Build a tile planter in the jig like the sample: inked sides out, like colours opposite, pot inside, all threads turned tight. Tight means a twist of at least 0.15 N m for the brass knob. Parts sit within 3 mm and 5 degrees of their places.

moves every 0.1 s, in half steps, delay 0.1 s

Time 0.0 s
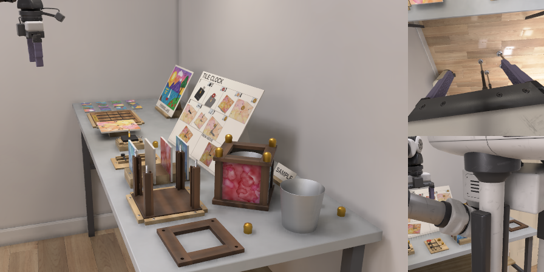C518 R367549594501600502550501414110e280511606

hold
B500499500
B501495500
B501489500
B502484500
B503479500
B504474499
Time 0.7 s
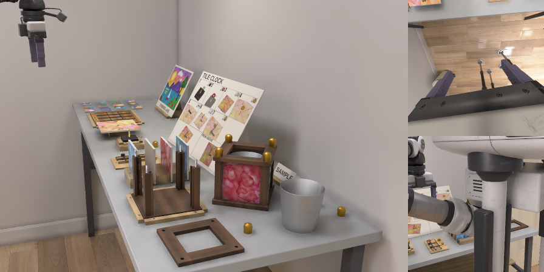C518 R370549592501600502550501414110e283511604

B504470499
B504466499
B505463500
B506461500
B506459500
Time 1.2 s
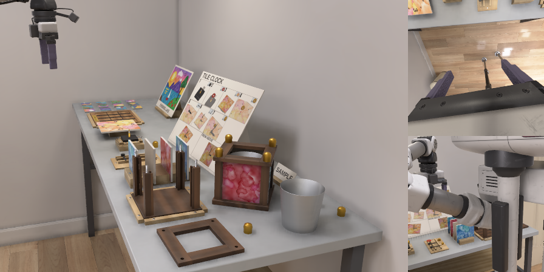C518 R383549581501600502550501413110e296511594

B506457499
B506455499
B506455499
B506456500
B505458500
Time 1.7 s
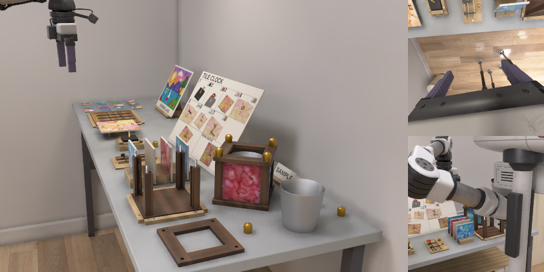C518 R402549567501600502550501413110e314511579

B505459500
B505462499
B505465499
B505468499
B504472500
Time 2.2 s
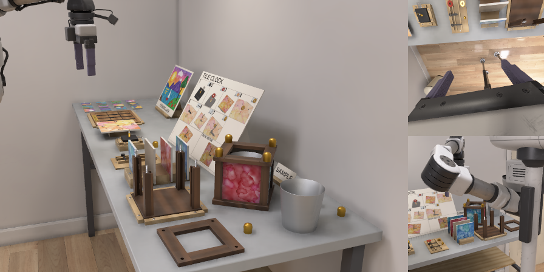C518 R418549553501600502550501413110e331511566

B503476500
B502481500
B502487500
B501492500
hold
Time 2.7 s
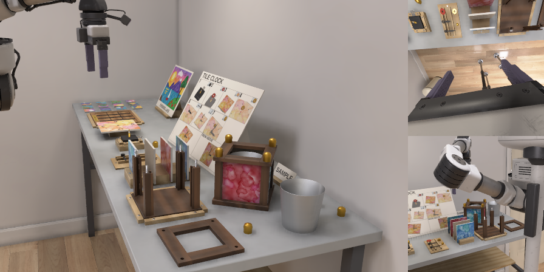C518 R428549546501600502550501413110e340511559

hold
hold
hold
hold
hold
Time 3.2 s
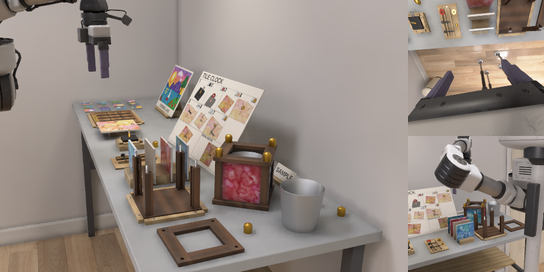C518 R428549545501600502550501413110e341511558

hold
R523508503504486498460
R545518507509468495460e536488512
R565530508511454495460e559496525
R578538511513448492500e577508535
R584544512515444492460e589514538
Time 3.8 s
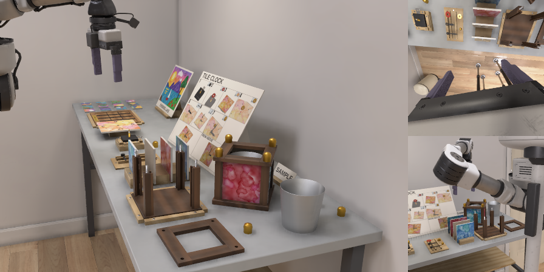C518 R436552546503600507566504425103e348510561

R584550510515442492460e593516533
R582556510515442492460e598524531
R582558510515444492461e599516520
R580562511515444494500e600500508
R578564511515446494500e603512506
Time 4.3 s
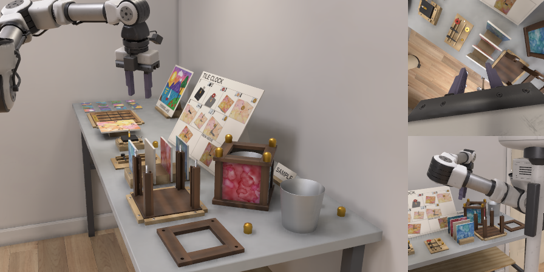C518 R458566549501598521595506468036e373514569

R576568509517448494500e606534508
R572572510518448496500e605536502
R568572510516450496500
R563568509516454496500
R551558508514464498500
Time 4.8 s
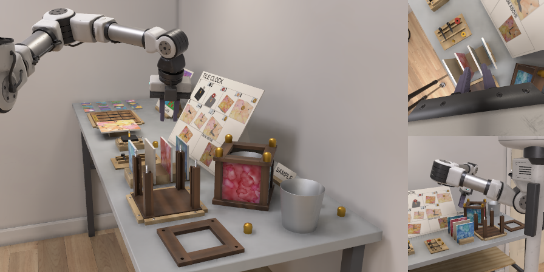C518 R477584552492594533599503516026e400520569

R537544506512474499500
R518522502506486499500
R506506501
hold
hold
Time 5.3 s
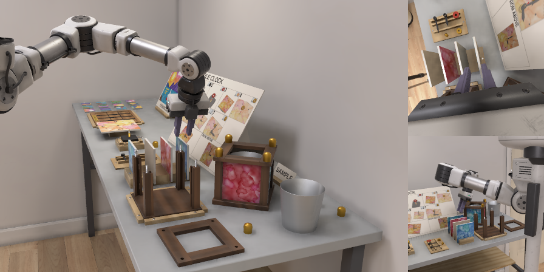C518 R486593553485591538593501536026e413524566

R503514512500500502500
R505530522498500504500
R501544526
R495546525
R494540519
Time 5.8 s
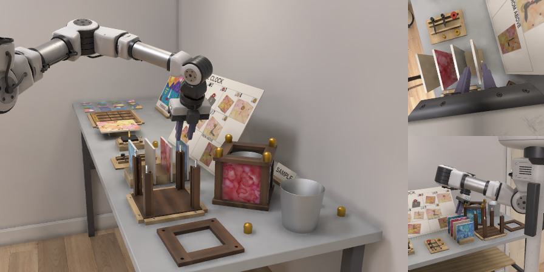C518 R486598557483591537593503536026e413527567

R493532513500500500474
R497518506
R498508502
hold
hold
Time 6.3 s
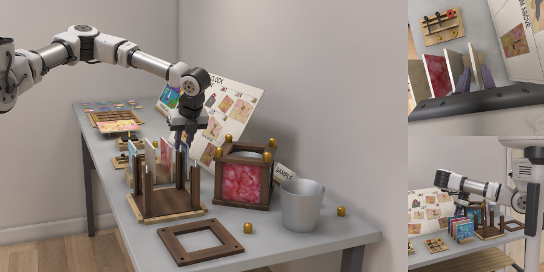C518 R485605560483591537593503536017e412530568

hold
R498500500
hold
hold
R498468500
R498436500
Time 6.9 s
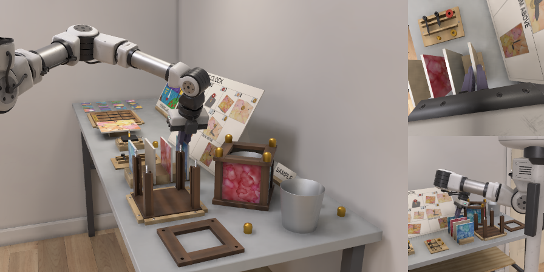C518 R485605560484591538593502536006e412530568

R498404498
R500392498
R502386500500502500500
R502390498496506502500
R502406486489526507500
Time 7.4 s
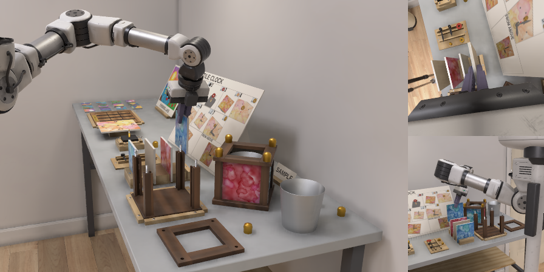C518 R485582560484591537594502535006e409518566

R505428473481546512500e495484495
R504452467480556515500e498500500
R504470467480558515500
R504480467479560513500
R504484467477560511500
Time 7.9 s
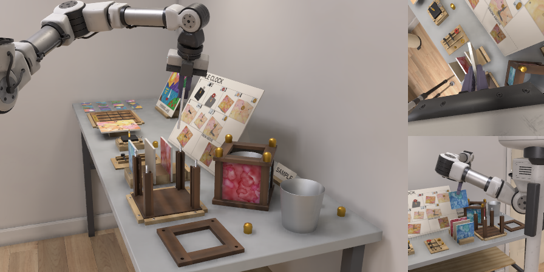C518 R486565554487595529599515496006e408514564

R504488467479562509500
R506492467481562508500
R506492465481562506500
R504494465480562504500
R504496465482562502500
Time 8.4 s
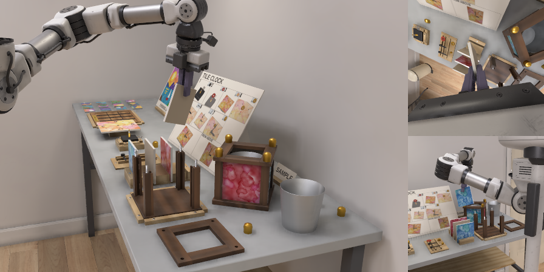C518 R487562545492598517579517442006e408518566

R504498467482562502500e500512504
R504500467482562500500e498500500
R504498467484562498500
R504498465485564496500
R504502465485564496500
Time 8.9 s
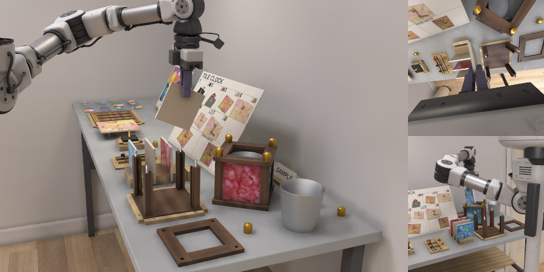C518 R488561536497600504535505406006e408521567

R504504467485564494500e498506502
R504504467485562492500e496504502
R504504465487562491500
R504508465489562489500
R504510467488562487500
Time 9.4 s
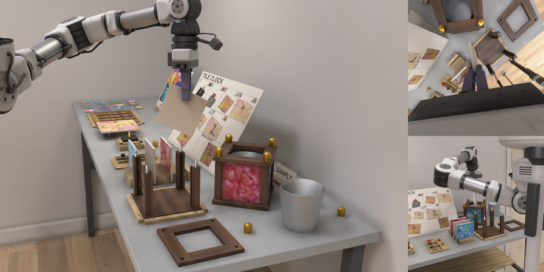C518 R489562527503600492477492403006e408526568

R504510467488562485500
R504510465490564485500
R506512465490562483500
R504514467492560481500
R502516469492558481500
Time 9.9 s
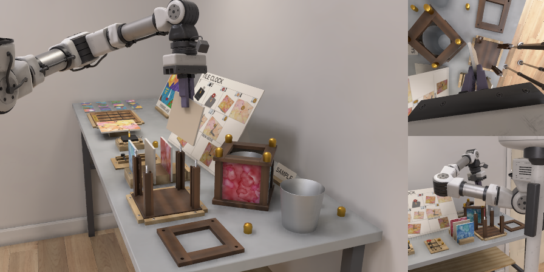C518 R491565518508598479427491432006e410537570

R503512473494548483500
R504510479494536487500
R501506490497520492500
hold
hold
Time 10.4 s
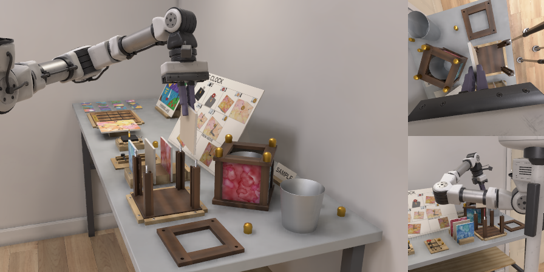C518 R491569512511595471407500464006e411545570

hold
R500516500
R498532500
R498536500
R500526498
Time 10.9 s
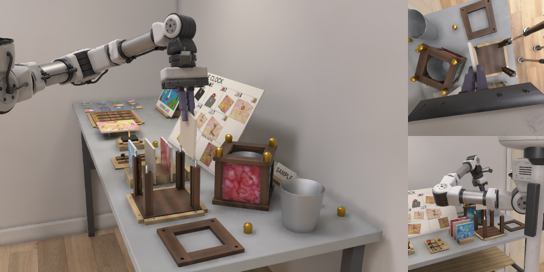C518 R491573512511595471407500464006e411547571

R502522496
R501520494
R500520498498500498500
R498522502496500497500
R497530506492500497500
